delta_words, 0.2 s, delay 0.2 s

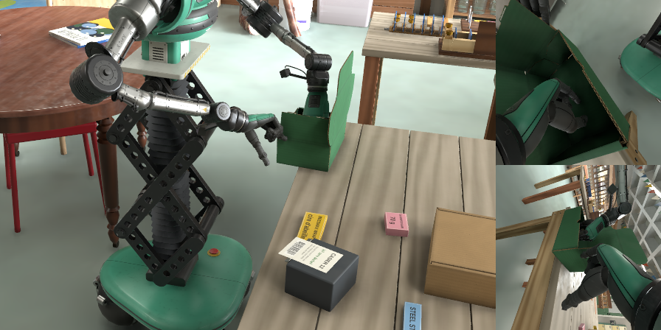R 98 832 1626, 64 76 -14, 44 -21 87, 70, tips 15 -12 123, 14 104 124, 6 43 74, -10 40 66, -21 38 60. L 225 885 1824, 21 96 20, 26 -25 93, 16, tips 15 -26 125, 15 -70 126, 7 -44 74, -10 -40 66, -22 -39 59. Base. Camera 1710, 1 48 88, 100 -3 0

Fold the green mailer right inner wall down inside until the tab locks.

R right 9 up 10 near 4 tipaway 3 ccw 4 tipleft 9 open 3t500500500i501507498m500500500r500500500l500500500 L down 6 away 5 tipaway 1 close 2t500500500i501503500m500500500r500500500l500500499 B500500500
